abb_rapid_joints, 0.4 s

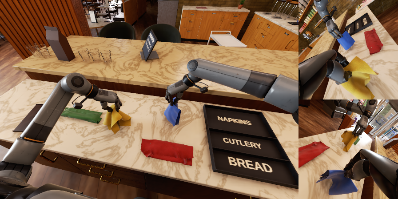R joints 81 45 -80 82 123 -59 -59, 587 -22 164, -1 -2 -100, -18 98 -1, 0, tips 16 40 124, 24 53 126, 6 52 125, -13 48 121. L joints 4 46 8 103 -101 86 127, 472 274 163, 1 -1 -100, -47 88 -2, 0, tips 18 -43 121, 24 -57 124, 6 -58 124, -13 -54 121. Torso joints 807. Base. Head 12 46. Camera 129 16 644, 68 14 -72, 20 -98 0
T_ROB_R: MoveAbsJ [81.4,45.0,-80.4,81.8,123.3,-58.9,-58.8], vmax, fine, tool0;
T_ROB_R: g_MoveTo 0.0;
T_ROB_R: Set_thumb [16.0,39.9,124.4];
T_ROB_R: Set_index [24.0,52.9,125.7];
T_ROB_R: Set_middle [5.6,51.9,125.1];
T_ROB_R: Set_ring [-12.6,47.9,121.3];
T_ROB_L: MoveAbsJ [4.1,46.3,8.3,102.7,-101.1,85.8,126.9], vmax, fine, tool0;
T_ROB_L: g_MoveTo 0.0;
T_ROB_L: Set_thumb [17.5,-42.9,120.6];
T_ROB_L: Set_index [24.4,-57.0,123.6];
T_ROB_L: Set_middle [5.6,-57.8,123.6];
T_ROB_L: Set_ring [-13.2,-53.8,120.9];
Set_torso [807.4];
Set_base [0.0,0.0,0.0];
Set_head [11.5,45.8];

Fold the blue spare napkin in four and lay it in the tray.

T_ROB_R: MoveAbsJ [81.5,46.0,-80.5,82.2,122.9,-59.4,-58.5], vmax, fine, tool0;
T_ROB_R: Set_thumb [21.1,72.0,108.9];
T_ROB_R: Set_index [21.9,32.0,116.4];
T_ROB_R: Set_middle [5.6,42.0,119.8];
T_ROB_R: Set_ring [-12.2,48.7,121.3];
T_ROB_L: MoveAbsJ [4.1,46.3,8.3,102.7,-101.1,85.8,127.0], vmax, fine, tool0;
T_ROB_L: Set_thumb [20.5,-61.9,111.6];
T_ROB_L: Set_index [23.4,-43.9,118.3];
T_ROB_L: Set_middle [5.6,-51.0,120.5];
T_ROB_L: Set_ring [-13.2,-53.6,120.8];
